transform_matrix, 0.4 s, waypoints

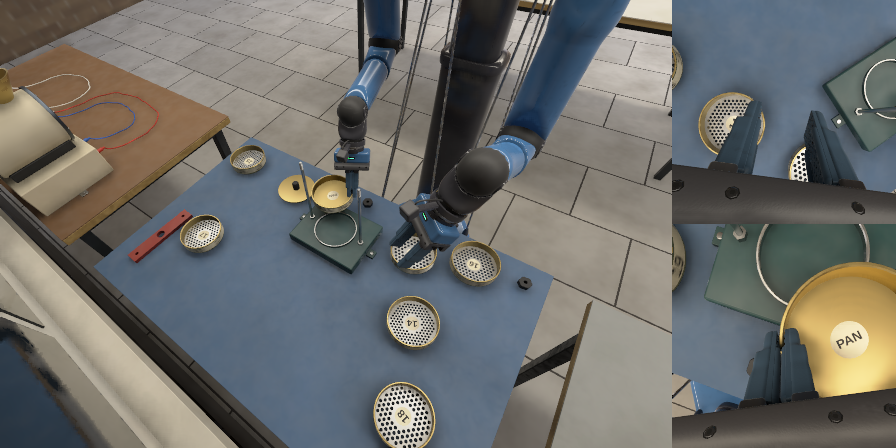R 318 -126 93, 38 21 -90, 48 -88 -1, 5. L 496 119 229, 37 -34 -87, -67 -74 0, 40. Base. Camera 824 241 800, -44 -39 -81, -58 81 -8
right matrix: 0.793 0.475 0.380 0.318 0.426 -0.880 0.211 -0.126 0.435 -0.006 -0.900 0.093; gripper: 0.005
left matrix: 0.639 -0.674 0.371 0.496 -0.583 -0.739 -0.337 0.119 0.501 -0.001 -0.866 0.229; gripper: 0.040
base: 0.000 0.000 0.000

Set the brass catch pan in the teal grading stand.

right matrix: 0.653 0.670 0.352 0.355 0.586 -0.742 0.326 -0.086 0.479 -0.007 -0.878 0.094; gripper: 0.000
left matrix: 0.640 -0.674 0.370 0.496 -0.583 -0.739 -0.337 0.119 0.501 0.000 -0.866 0.228
